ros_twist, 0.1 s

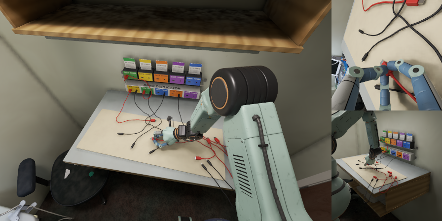R 410 329 862, 8 76 -65, -5 -64 -76, 5, tips 0 -5 141, 12 2 145, -13 2 145. Base. Head 8 50. Camera 46 221 1555, 64 9 -77, 14 -99 0

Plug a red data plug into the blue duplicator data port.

twist: {linear: {x: 0.000, y: 0.000, z: 0.078}, angular: {x: 0.00, y: 0.00, z: 0.00}}
gripper: {position: 0.016}
thumb: {thumb_x: 0.000, thumb_y: 0.000, thumb_z: 0.000}
index: {index_x: 0.000, index_y: 0.000, index_z: 0.000}
middle: {middle_x: 0.000, middle_y: 0.000, middle_z: 0.000}
cmd_vel: {linear: {x: 0.000, y: 0.000}, angular: {z: 0.00}}
head: {pan: 0.00, tilt: 0.00}
